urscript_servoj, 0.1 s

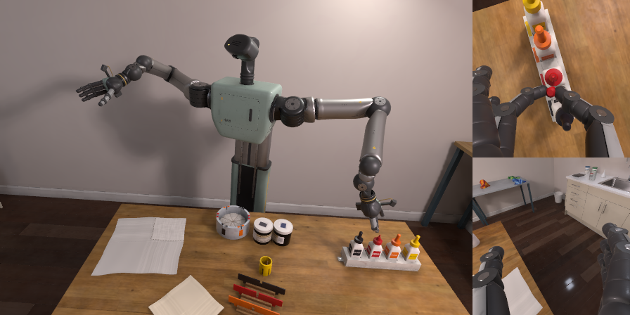R joints 87 125 -57 134 -47 -9 -154, 436 -557 609, 92 -22 -34, -22 -97 3, 126, tips 0 -75 145, 23 74 147, 0 74 147, -23 74 147. L joints 55 111 -88 115 -64 -27 -85, 204 684 198, -8 44 -89, 100 2 -8, 6, tips 0 12 144, 23 -82 144, 0 -12 146, -23 -80 145. Torso joints 829. Base. Camera 1278 462 1007, -81 -33 -49, -40 92 5
servoj([1.5133, 2.1885, -0.9933, 2.3441, -0.8176, -0.1522, -2.6950]) # right
rq_move(0) # right
set_thumb([0.000, -0.075, 0.145]) # right
set_index([0.023, 0.074, 0.147]) # right
set_middle([0.000, 0.074, 0.147]) # right
set_ring([-0.023, 0.074, 0.147]) # right
servoj([0.9679, 1.9309, -1.5391, 2.0012, -1.1148, -0.4787, -1.4771]) # left
rq_move(242) # left
set_thumb([0.000, 0.012, 0.144]) # left
set_index([0.023, -0.082, 0.144]) # left
set_middle([0.000, -0.012, 0.146]) # left
set_ring([-0.023, -0.080, 0.145]) # left
set_torso([0.829])
set_base([0.000, 0.000, 0.0000])

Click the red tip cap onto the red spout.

servoj([0.9607, 1.9075, -1.5308, 1.9701, -1.1381, -0.4739, -1.4831]) # left
rq_move(255) # left
set_thumb([0.000, -0.009, 0.132]) # left
set_middle([0.000, 0.023, 0.125]) # left
set_ring([-0.023, -0.079, 0.145]) # left
